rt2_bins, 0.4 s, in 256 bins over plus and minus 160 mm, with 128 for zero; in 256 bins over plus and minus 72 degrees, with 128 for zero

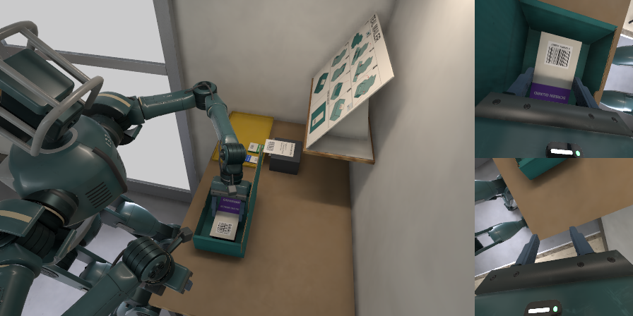R 375 -218 934, 6 20 -98, 97 -26 0, 60. L 457 32 857, -4 -42 -91, -100 6 1, 75. Base. Camera 565 -461 1637, -10 69 -72, 99 15 0

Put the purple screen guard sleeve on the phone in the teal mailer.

0 128 128 128 128 128 128 115 128 128 110 128 128 128 51 128 128 128
